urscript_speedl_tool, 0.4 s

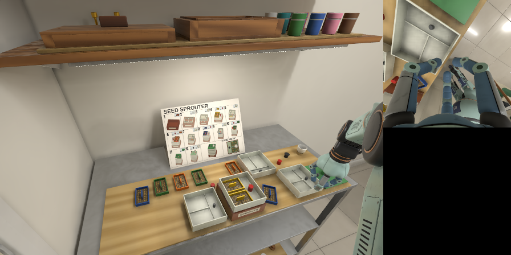R 501 569 448, -1 100 7, 29 7 -96, 26, tips 0 -21 146, 18 10 147, -18 11 147. Base. Head -16 34. Camera 662, 0 56 83, 100 0 0

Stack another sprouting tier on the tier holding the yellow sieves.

speedl(in_tool([-0.001, -0.001, 0.092, 0.00, 0.00, -0.02]), a=5)
rq_move(209)
set_thumb([0.000, 0.000, 0.000])
set_index([0.000, 0.000, 0.000])
set_middle([0.000, 0.000, 0.000])
set_base([0.000, 0.000, 0.000])
set_head([0.00, 0.00])
